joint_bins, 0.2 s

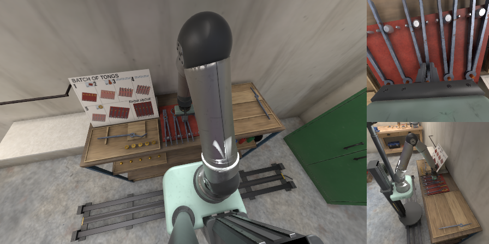R joints -19 25 -13 130 12 26 0, 417 49 35, 0 0 -100, 6 100 0, 9. Torso joints 508. Base. Camera 1 137 685, 52 -10 -85, -19 -98 0

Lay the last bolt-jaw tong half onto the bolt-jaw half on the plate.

128 129 128 128 128 127 128 0 128 128 128 128
